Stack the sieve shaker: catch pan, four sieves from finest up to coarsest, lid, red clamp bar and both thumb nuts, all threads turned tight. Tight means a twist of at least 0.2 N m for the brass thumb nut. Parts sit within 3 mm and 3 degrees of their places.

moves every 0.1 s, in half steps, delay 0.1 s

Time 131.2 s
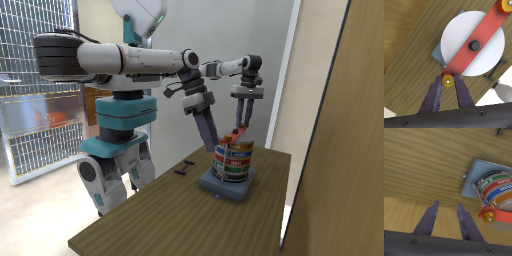C518 R521562390539591488540495592044e436504352 L560562455501600500402501483028e530506524

L501502504498606502500
L501502504500606502500
L501502504500606502500
L501502504500606502500
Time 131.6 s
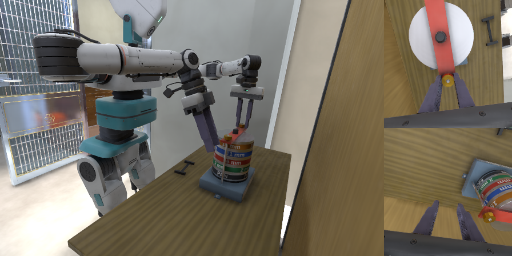C518 R521562390539591488540495592044e436504352 L559562455501600500419501559028e530506524

L501502504500608502500
L501502504500608502500
L502502502500606502500
L502502502500606502500
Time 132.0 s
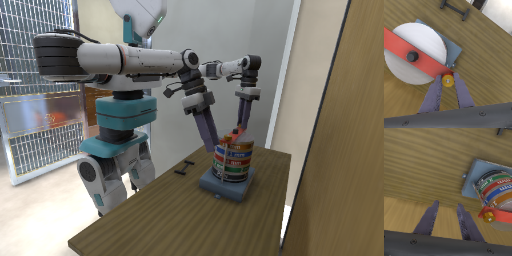C518 R521562390539591488540495592044e436504352 L559563456500600499487501599028e530507525

L502502502500606500500
L502502502500606500500
L502502502500600500500
L502502502500562500500
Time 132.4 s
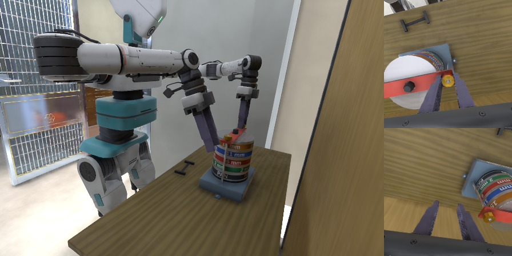C518 R521562390539591488540495592044e436504352 L559563456500600499562501578028e530507524

L502502500500522500500
hold
hold
L502502500500498500510
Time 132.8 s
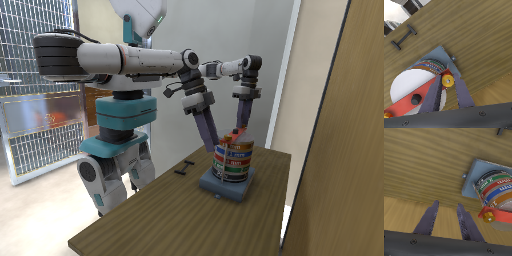C518 R521562390539591488540495592044e436504352 L559563456499600499582501558028e530507524

hold
hold
hold
L500500500500492500500
L498498500500456500500
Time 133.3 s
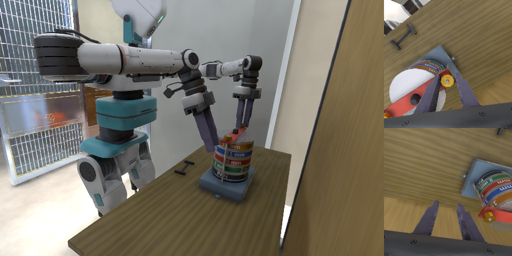C518 R521562390539591488540495592044e436504352 L560563456499600499581501558038e530507524

L498498500500416500500
L500500500500398500500
L500500500500396500500
L500500500500394502500
